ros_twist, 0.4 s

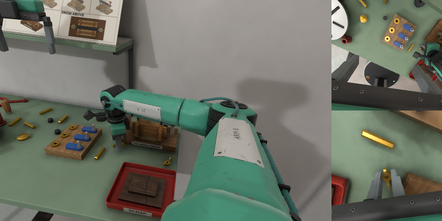R 652 -187 30, 0 -1 -100, 97 22 0, 18. L 683 47 374, 0 0 -100, 0 -100 0, 110. Camera 119 -240 503, 84 -19 -50, -17 -98 10

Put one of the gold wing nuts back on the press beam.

right_twist: {linear: {x: 0.005, y: 0.000, z: 0.051}, angular: {x: 0.02, y: 0.01, z: -0.13}}
right_gripper: {position: 0.000}
left_twist: {linear: {x: 0.000, y: 0.000, z: 0.000}, angular: {x: 0.00, y: 0.00, z: 0.00}}
left_gripper: {position: 0.110}
